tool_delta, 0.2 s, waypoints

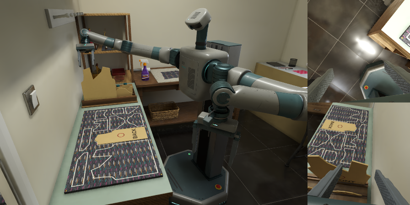R -501 358 1387, 14 74 -65, -98 0 -21, 82. L 219 506 570, 0 100 0, -85 0 53, 128. Base. Camera 679, 0 44 90, 100 1 0

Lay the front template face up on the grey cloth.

R495500506500500500500 L500500500500500500500 B500500500
